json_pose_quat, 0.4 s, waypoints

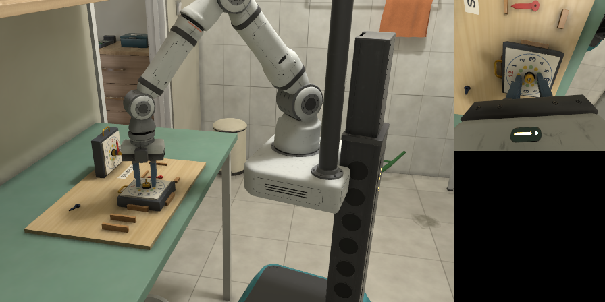R 371 396 65, 0 0 -100, -89 -46 0, 32. Camera -309 1289 626, 40 -83 -39, -90 -43 -1
{"arm": {"position": [0.371, 0.396, 0.065], "rotation": [0.001, 0.854, -0.521, -0.001], "gripper": 0.032}}

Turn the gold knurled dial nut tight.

{"arm": {"rotation": [0.001, 0.868, -0.497, -0.001], "gripper": 0.034}}
